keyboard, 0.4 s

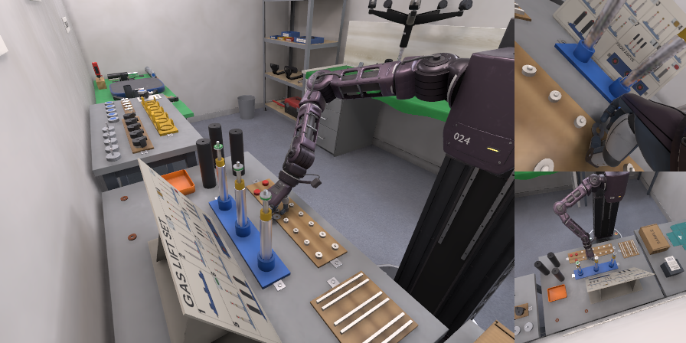R 46 562 605, 0 100 0, -83 0 -56, 15, tips 14 20 90, 14 59 91, 5 37 62, -8 34 55, -18 33 50. Base. Camera 561, -1 54 84, 100 2 0

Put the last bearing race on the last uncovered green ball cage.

> f2 w1 x7 thumb 0 1 0 index 0 -3 0
